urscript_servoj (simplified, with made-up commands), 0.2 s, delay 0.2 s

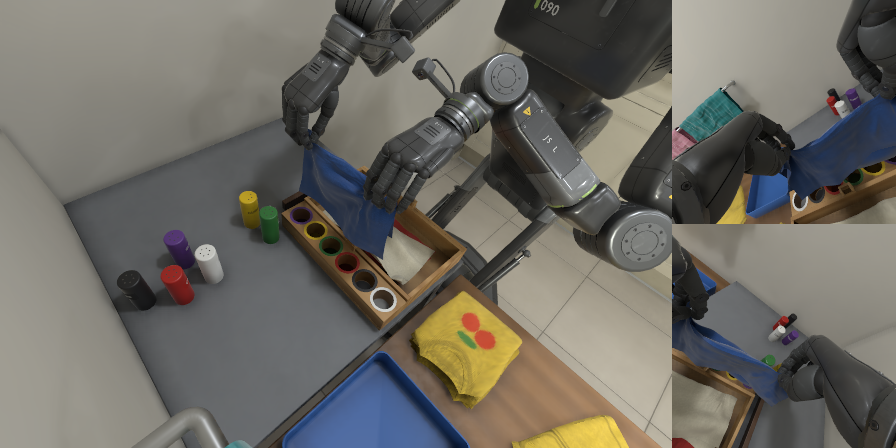R joints 42 13 -33 102 19 -96 28, 522 -82 225, -1 0 -100, 99 17 -1, 0, tips 14 48 121, 17 58 125, 4 55 125, -13 51 122, -28 53 109. L joints 34 18 -49 117 -12 -93 58, 494 80 226, 38 3 -92, -91 -16 -38, 0, tips 17 -51 120, 26 -57 126, 3 -54 124, -13 -50 122, -27 -53 110. Torso joints 397. Base. Camera 764 342 608, -37 -50 -78, -86 51 8
right: servoj([0.7325, 0.2208, -0.5758, 1.7749, 0.3315, -1.6767, 0.4889])
right: rq_move(255)
right: set_thumb([0.014, 0.048, 0.121])
right: set_index([0.017, 0.058, 0.125])
right: set_middle([0.004, 0.055, 0.125])
right: set_ring([-0.013, 0.051, 0.122])
right: set_little([-0.028, 0.053, 0.109])
left: servoj([0.5955, 0.3144, -0.8603, 2.0475, -0.2149, -1.6248, 1.0060])
left: rq_move(255)
left: set_thumb([0.017, -0.051, 0.120])
left: set_index([0.026, -0.057, 0.126])
left: set_middle([0.003, -0.054, 0.124])
left: set_ring([-0.013, -0.050, 0.122])
left: set_little([-0.027, -0.053, 0.110])
set_torso([0.397])
set_base([0.000, 0.000, 0.0000])

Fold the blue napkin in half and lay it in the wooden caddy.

right: servoj([0.6722, 0.2472, -0.6720, 1.9384, 0.3255, -1.7495, 0.6286])
right: set_thumb([0.019, 0.069, 0.110])
right: set_index([0.019, 0.039, 0.117])
right: set_middle([0.004, 0.047, 0.121])
left: servoj([0.4946, 0.4181, -0.8746, 2.2351, -0.2131, -1.6977, 1.0365])
left: set_thumb([0.019, -0.071, 0.109])
left: set_index([0.020, -0.039, 0.118])
left: set_middle([0.004, -0.047, 0.121])
left: set_little([-0.027, -0.052, 0.110])
